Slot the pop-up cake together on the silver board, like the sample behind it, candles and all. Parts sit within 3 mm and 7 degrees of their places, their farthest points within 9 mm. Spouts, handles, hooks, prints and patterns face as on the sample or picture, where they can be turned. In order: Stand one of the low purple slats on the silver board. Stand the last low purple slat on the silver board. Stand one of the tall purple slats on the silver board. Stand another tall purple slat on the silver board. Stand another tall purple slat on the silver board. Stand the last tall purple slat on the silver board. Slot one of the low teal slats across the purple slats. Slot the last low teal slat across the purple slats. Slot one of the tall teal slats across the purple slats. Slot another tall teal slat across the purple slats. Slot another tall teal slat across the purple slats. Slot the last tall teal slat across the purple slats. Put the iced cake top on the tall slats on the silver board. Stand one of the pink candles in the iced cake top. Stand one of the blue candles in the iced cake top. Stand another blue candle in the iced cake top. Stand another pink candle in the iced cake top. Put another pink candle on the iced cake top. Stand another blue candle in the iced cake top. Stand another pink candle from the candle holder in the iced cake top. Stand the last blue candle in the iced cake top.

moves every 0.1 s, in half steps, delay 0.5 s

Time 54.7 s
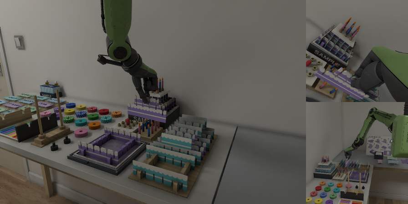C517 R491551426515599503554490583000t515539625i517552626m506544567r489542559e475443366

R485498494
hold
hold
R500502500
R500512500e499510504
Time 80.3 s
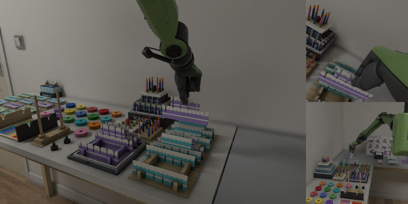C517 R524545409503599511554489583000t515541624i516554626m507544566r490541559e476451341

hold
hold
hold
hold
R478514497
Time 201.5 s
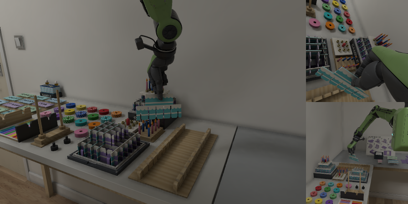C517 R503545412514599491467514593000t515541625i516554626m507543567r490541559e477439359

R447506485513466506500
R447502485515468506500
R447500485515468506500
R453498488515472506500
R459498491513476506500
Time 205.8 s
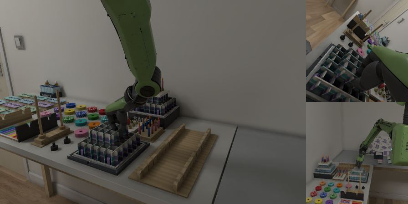C517 R472572404500598521415489552000t515541625i516554626m507544566r490541559e477468347

Rt500497500i500503500
Rt500497500i499503500
Rt500497500
Ri500501500m500500502r500499504
Rr500499505
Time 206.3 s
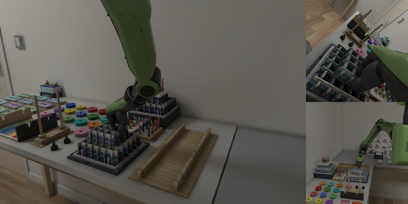C517 R472572404500598521415489552000t514540625i516555626m507544566r490541559e477468347

Rt501500500m500500502r500499505
R500498500m500500502r500500504
R502478500501496510500m500500502
R506454503501494520500m500500502
R520446515495504520500m500500502
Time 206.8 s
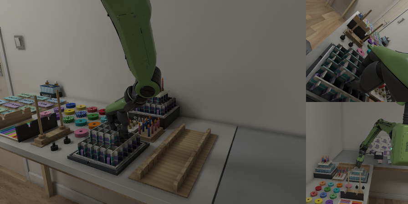C517 R472572404500598521415489552000t514536625i516558626m507544567r490541561e477468347

R535452527489518511500m500500502
R542460536486528502500m500500502
R542466538488530500500
R536470535490528499500m500500502
R533474528492526499500m500499502
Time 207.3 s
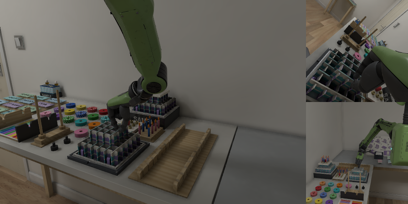C517 R473566404491597521415481550000t515536625i516558626m507544571r490540566e477467347

R520484517496516499500
R507492507
hold
hold
R498502500
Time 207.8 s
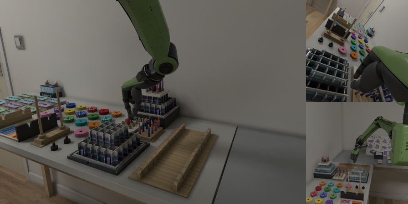C517 R483556413493599513430486570000t515536625i516558626m507544574r490540566e476462350

R498510500e500508500
R500524500e500524500
R500542500e500540500
R502552502e500548500
R500556502e500550500
R500552502e500548500
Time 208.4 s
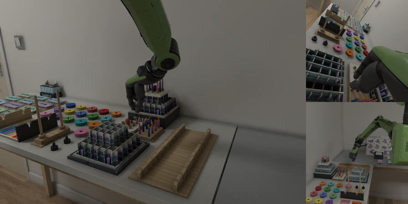C517 R485555414493599512434487574000t515536625i516558626m507543575r490540566e476461351

R500544502e500546500
R502528502e500534500
Re500514500
hold
hold
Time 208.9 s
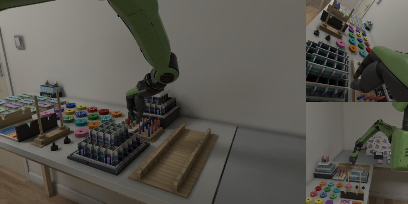C517 R485566414494599512434487574000t515536625i516558626m507543575r490540566e476471351

hold
hold
R498510500499502496500t500506500i500495500
R496516501499504494500
R496512501t500506500i501494500
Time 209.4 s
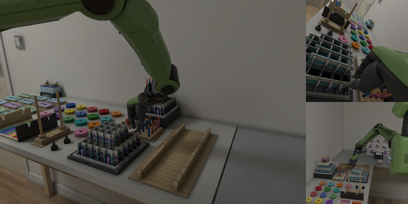C517 R485572414493599512433487573000t515536625i516558626m507543575r490540566e476478351

Rt500504499i501496499m500500499
Rt501509497i502491497m500500497r500500498
Rt500508497i501492497r500500497
Rt500506498i500495498m500500497r500500497
R500502500m500500497r500500497
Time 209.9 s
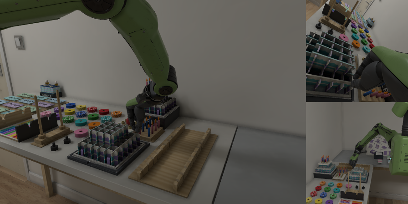C517 R484573414496599511434489574000t515540625i516555626m507543575r490540566e476477351

R500504500m500500497
R500506500t501505498r500501498
R500506502i501495499
R500508502
R500508500t500504498
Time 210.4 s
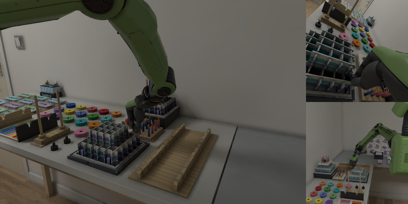C517 R484574414497599511434489575000t515542625i516553626m507543571r490541563e476478351

R500506500i501496498
Rt501505499i501495498
R500504500t501507498i501493497m500501499
Rt501508498i501491497m500501498r500500499
Rt501510497i501489496m500500497r500501498
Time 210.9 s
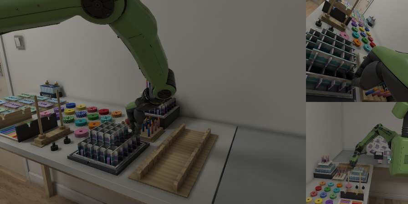C517 R484576414496599512434489575000t515542624i517553626m507543569r490542560e476480351

Rm500500497r500501497
Rm500500497
Rm500501498r499501498
R498506500
R498506498m500501499
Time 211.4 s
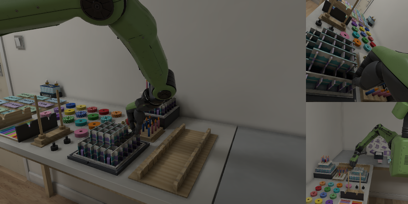C517 R484576414496599512434489575000t514544624i516553626m507544567r490542560e476480351

Rr500500499
R499506496
hold
R498506498500500502500i502488496
hold
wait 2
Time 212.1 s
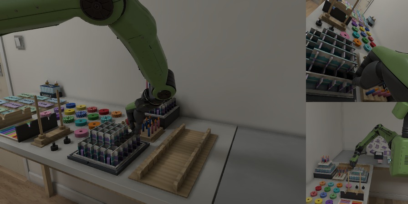C517 R484576414496599512434489575000t514544624i516553626m507545563r489543556e476480351

R498496498e500492500
R498482498e500476500
R498464498e500462500
R498456498e500456500
R498462498e500462500
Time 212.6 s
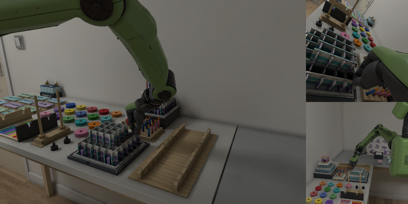C517 R484576414496599512434488575000t513544624i516553626m507545563r489543556e476481351

R498480500e500480500
hold
hold
Rt502504499i501495498
Rt502503498m500499502r500499502
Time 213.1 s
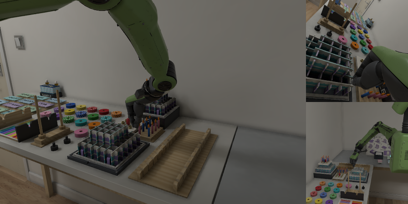C517 R484569414496599512434488575000t514544624i516553626m507545563r489543556e476474350

R500498502t501503498m500499503r500499503
R498490518496508499500t501500499i501498499m500498503r500499504
R497476540492520501500t501493500i500505500m500499505r500499505
R493464558490528501500t501487500i499511500m500499507r500499506
R490458565490532499500t500488500i498511500m499500506r500499505
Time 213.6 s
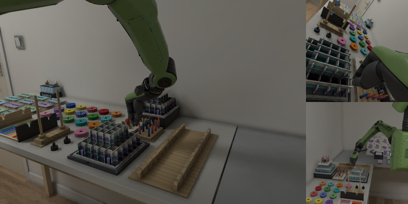C517 R484567414496599512434488575000t514543624i516553626m507545563r489543556e476471350

R488454565492534499500m500500502r501499504
R486454563494534501500m500500502
R486452559496534501500m500500502r500500501
R484450558498536502500
R483450556500536502500t500500501
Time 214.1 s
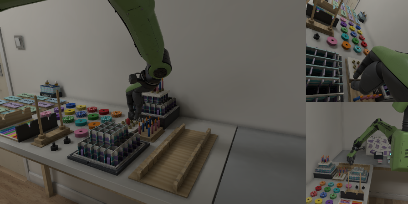C517 R483562422497600506446493584003t515533624i516560625m507543571r490541563e476467354

R481450554504534502500
R481450550506534503500
R480448548508534503500
R481452540508530503500
R484460532508526503500
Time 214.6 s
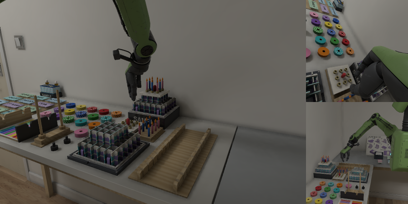C517 R480550438497600502475497597011t515528624i515565625m506543574r490540566e472455363

R490474519504516502500
R495488507502506500500
R500498500
hold
hold
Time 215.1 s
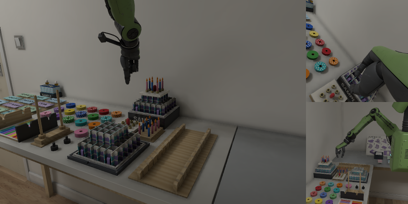C517 R475537451496600508504492600010t515529625i515565626m506543574r490540566e466444369

R500506500e500506500
R500516500e500516500
R500530500e500530500
R500542502e500540502
R500552502e499546504
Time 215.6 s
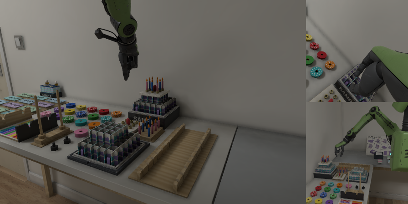C517 R474535452496599510509490599010t515529625i515565626m506543574r490540566e464441370

R500556502e499548506
R500554502e499548504
R500552502e500546502
R500548502e500546500
R500548502e500546500
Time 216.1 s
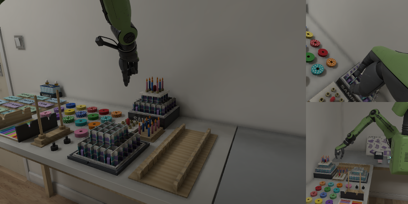C517 R474542452497599510509491599010t515529625i515565626m506543574r490540566e465447370

R500548502e500546500
R500548502e500546502
R500546502e500546502
R499548504e500546502
R500548502e500546502
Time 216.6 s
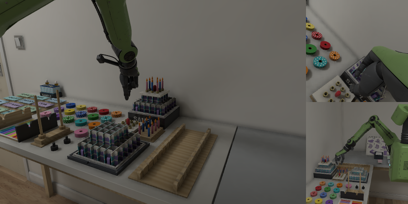C517 R474555452497600509509491599010t515529625i515565626m506543574r490540566e465460370

R498544502e500544500
R500532502e499540496
R500518502e499524496
hold
hold
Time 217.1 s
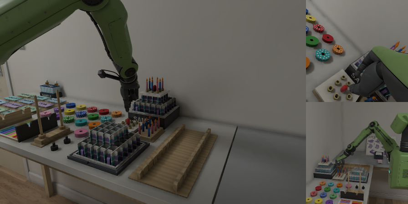C517 R474568452497600509509491599010t515529625i515565626m506543574r490540566e465472370

hold
hold
R498516500498504498500
R496530501495506493500
R496534501493506493500
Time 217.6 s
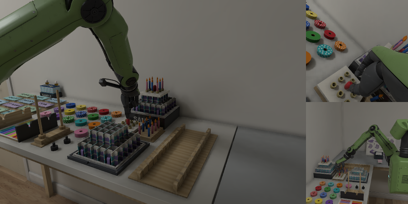C517 R474574452496599510509490599010t515529625i515565626m506543574r490540566e464480370

R498526502495504495500
R498516500
R500506500498502500500
hold
R500500500500500500500
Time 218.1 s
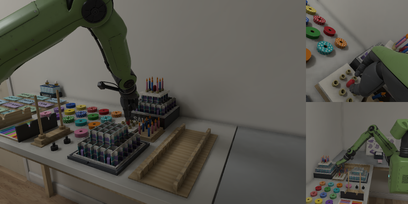C517 R474577452499600508511492599010t515529625i515565626m506543574r490540566e464480372

Rt500505500i500497500
Rt500506500i500496500
Rt500506500i500496500
Rt500505500i500495500
Rt500501500i500498500
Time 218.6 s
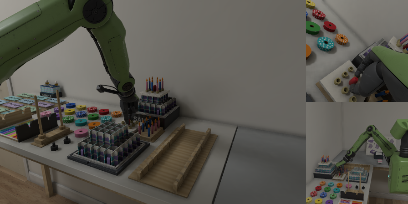C517 R474580453501600505513495599010t515529625i515565626m506543574r490540566e463481376

Rt501505498i501495498m500500499r500500499
Rt501509497i501491497m500500497r500500497
hold
Rt501509497m500500497r500500497
Rm500500497r500500497
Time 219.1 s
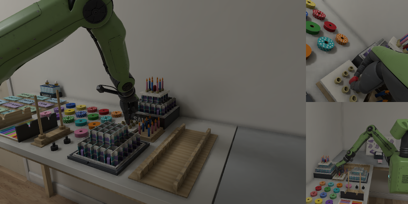C517 R474580452501600506513494599003t515534625i515561626m506543574r490540566e463481376

Rm500500497
Ri502491497m500500497r500500497
hold
Rm500500497r500501497
R500494500
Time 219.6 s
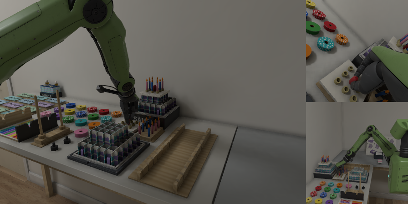C517 R474580452501600506513494599002t515535624i515560625m506544571r490540563e463481376

R500486500m500500497r500501498e500486500
R498476500e500476500
R498468500m500501498r500501499e500468500
R500458500e500460498
R500450500e501456496
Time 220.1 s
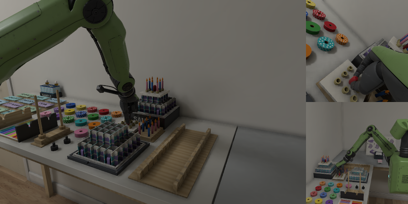C517 R474580452501600506513494599002t515535624i516560625m507544567r490541558e463481376

R500444500e501452494
R498444498e501452494
R500446498e501454496
R500452498e500454498
R500450498e500454498
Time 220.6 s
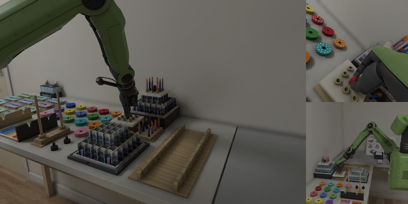C517 R474572453501600506513494599002t515535624i516560625m507545564r490543556e463474376

R498452498e500454500
R498452498e500454500
R498452498e500454500
R500450498e500454500
R500452498e500454500
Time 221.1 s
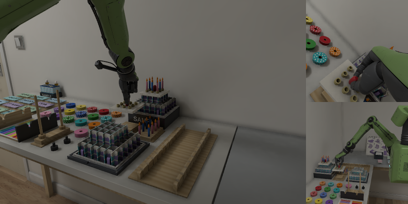C517 R474559453500600506512494599002t515535624i516560625m507545564r490543556e463461375

R500452498e500454500
R498448498e500452498
R498450500e500452500
R500452498t502509498i500492498m500500499r500501499e500454502
R500454498e500454500
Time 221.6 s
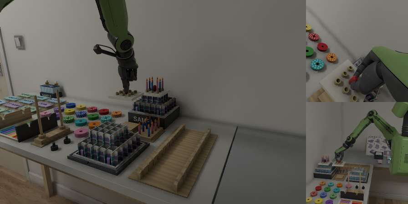C517 R474546453500600507512494599002t515535624i516560625m507545564r490543556e463449375

R500452498e500454500
R498450498e500454500
R498448498e500452498
R498450498e500454500
R500454498e500454502
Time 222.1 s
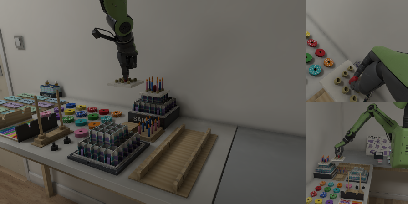C517 R474534453500600506512494599002t515535624i516560626m507545563r490543556e463436375

R500460500e499456506
R500468500e499462506
R498480500e499476504
R498490500e500490500
R500496500
